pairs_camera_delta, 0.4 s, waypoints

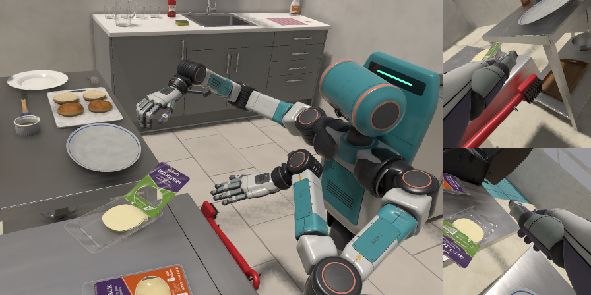R -198 -57 1175, -31 93 19, -53 0 -85, 0, tips 64 96 80, 24 89 109, 5 92 116, -13 87 111, -32 76 96. L 72 158 1138, -22 72 66, 97 20 11, 27, tips 55 -104 74, 27 -141 92, 4 -150 96, -18 -142 92, -40 -120 81. Camera 1636, 8 -87 -49

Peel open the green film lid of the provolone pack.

done
